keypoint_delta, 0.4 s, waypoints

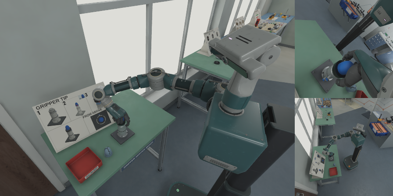R -151 708 643, 0 100 -2, 92 0 -39, 69, tips 15 5 124, 23 89 126, 6 89 126, -10 40 66, -21 39 60. Base. Camera 844, 1 63 78, 100 -1 0

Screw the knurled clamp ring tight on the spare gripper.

R501500500490499488509501521t500499500i500500500m500500500r500500500l500500500 B500500500
